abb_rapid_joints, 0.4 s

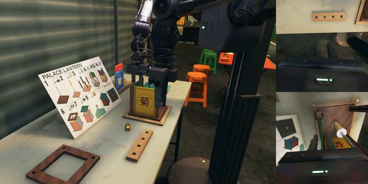R joints 104 10 -127 93 -55 12 110, 465 -37 948, -1 0 -100, -88 47 0, 26. L joints 124 66 -133 111 -74 8 -83, 431 345 1031, 0 0 -100, -56 -83 0, 34. Torso joints 825. Base. Camera 577 909 1295, -11 -92 -37, -99 12 2
T_ROB_R: MoveAbsJ [104.3,9.9,-126.8,93.3,-55.2,12.3,110.4], vmax, fine, tool0;
T_ROB_R: g_MoveTo 26.2;
T_ROB_L: MoveAbsJ [123.6,65.6,-133.1,110.8,-74.1,7.8,-83.0], vmax, fine, tool0;
T_ROB_L: g_MoveTo 34.3;
Set_torso [824.8];
Set_base [0.0,0.0,0.0];

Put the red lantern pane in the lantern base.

T_ROB_R: MoveAbsJ [105.8,10.6,-125.8,94.5,-56.4,13.1,110.6], vmax, fine, tool0;
Set_base [-0.1,0.1,0.0];
